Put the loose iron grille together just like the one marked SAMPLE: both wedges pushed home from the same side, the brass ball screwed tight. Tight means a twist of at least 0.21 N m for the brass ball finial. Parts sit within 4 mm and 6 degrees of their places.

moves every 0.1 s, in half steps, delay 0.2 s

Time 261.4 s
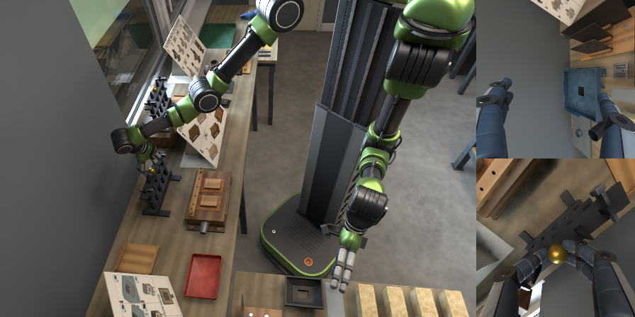C550 R392755452495600495428493431019t500483645i512518646m488519646e460672470 L555720323462556426518583553126t500575645i512426647m488426647e609703427

Rt500527485i500475489m500474489
Rt500522490i500480492m500479492
Rt500521490i500481492m500480492
hold
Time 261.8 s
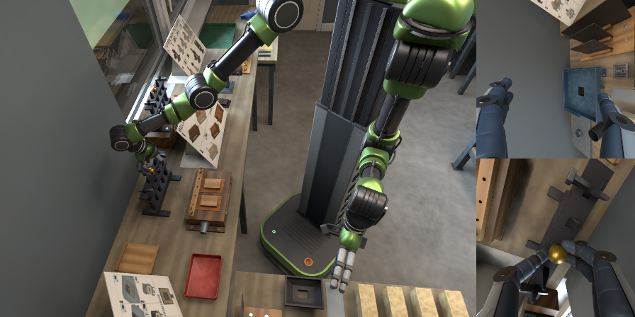C550 R392755451494600498409493459017t500483644i512517646m488518646e457669472 L555720323462556426518583553126t500575645i512426647m488426647e609703428

hold
hold
R506492501
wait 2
Rt500523489i500480492m500478491
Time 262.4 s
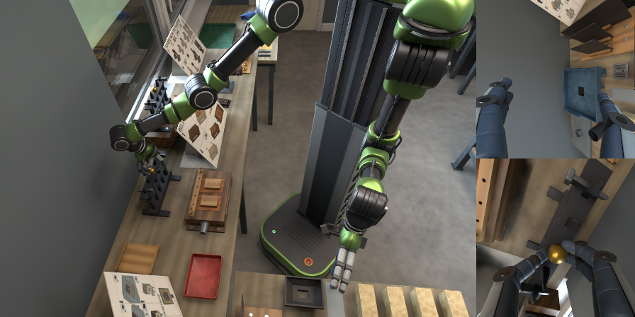C550 R392755451494600497409493460018t500483644i512517646m488518646e458670472 L555720323462556426518583553126t500575645i512426647m488426647e609703428

Rt500526487i500477490m500476490
Rt500529484i500475488m500474488
Rt500530483i500474488m500472487
R504492500500508500500
R504492500500522500500
R504492500500532500500
R504492500500538500500
